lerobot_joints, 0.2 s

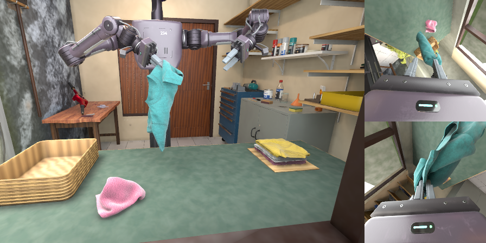R joints 56 44 -49 122 -62 -17 26, 483 14 464, 39 68 -62, -68 -23 -69, 5. L joints 100 81 -93 99 -67 43 -9, 486 289 479, 15 -73 -66, 72 -38 59, 40. Torso joints 936. Base. Camera 1298 -14 453, -95 13 -27, 13 99 0
{"right_j1.pos": 56.2, "right_j2.pos": 43.9, "right_j3.pos": -49.4, "right_j4.pos": 122.1, "right_j5.pos": -61.9, "right_j6.pos": -16.8, "right_j7.pos": 26.1, "right_grip.pos": 5, "left_j1.pos": 100.3, "left_j2.pos": 80.9, "left_j3.pos": -92.6, "left_j4.pos": 99.0, "left_j5.pos": -66.5, "left_j6.pos": 42.9, "left_j7.pos": -9.0, "left_grip.pos": 36, "t1.pos": 935.8, "forward.pos": 0.0, "left.pos": 0.0, "turn_left.pos": 0.0}

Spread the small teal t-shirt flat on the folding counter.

{"right_j1.pos": 59.9, "right_j2.pos": 42.9, "right_j3.pos": -50.7, "right_j4.pos": 122.3, "right_j5.pos": -65.4, "right_j6.pos": -18.6, "right_j7.pos": 23.4, "right_grip.pos": 6, "left_j1.pos": 99.0, "left_j2.pos": 81.3, "left_j3.pos": -93.0, "left_j4.pos": 97.4, "left_j5.pos": -66.0, "left_j6.pos": 44.7, "left_j7.pos": -7.9, "left_grip.pos": 36, "t1.pos": 935.8, "forward.pos": 0.0, "left.pos": -0.1, "turn_left.pos": 0.0}
